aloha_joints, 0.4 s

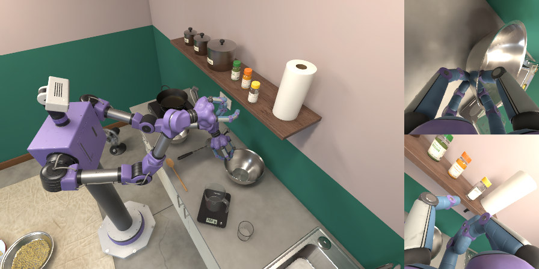R joints 69 -9 84 41 -85 103, 841 -77 626, 90 42 -10, 42 -91 2, 79, tips 0 -49 179, -26 0 110, 0 49 178, 15 0 140. L joints 66 -10 33 40 -83 -146, 897 30 103, 43 -39 -82, 90 16 40, 16, tips 0 18 177, 17 -2 175, 2 -18 175, -16 1 175. Camera 662 -839 1248, 5 69 -72, 100 -7 0
[1.150, -0.174, 0.582, 0.691, -1.449, -2.540, 0.08, 0.000, 0.018, 0.177, 0.017, -0.002, 0.175, 0.002, -0.018, 0.175, -0.016, 0.001, 0.175, 1.213, -0.160, 1.475, 0.718, -1.483, 1.799, 0.40, 0.000, -0.049, 0.179, -0.026, 0.000, 0.110, 0.000, 0.049, 0.178, 0.015, 0.000, 0.140]

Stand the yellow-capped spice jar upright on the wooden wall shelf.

[1.205, -0.178, 0.478, 0.650, -1.361, -2.547, 0.11, 0.000, 0.020, 0.178, 0.020, 0.000, 0.178, 0.000, -0.022, 0.178, -0.020, 0.000, 0.178, 1.213, -0.159, 1.474, 0.721, -1.482, 1.799, 0.40, 0.000, -0.049, 0.179, -0.026, 0.000, 0.114, 0.000, 0.049, 0.178, 0.022, 0.000, 0.129]
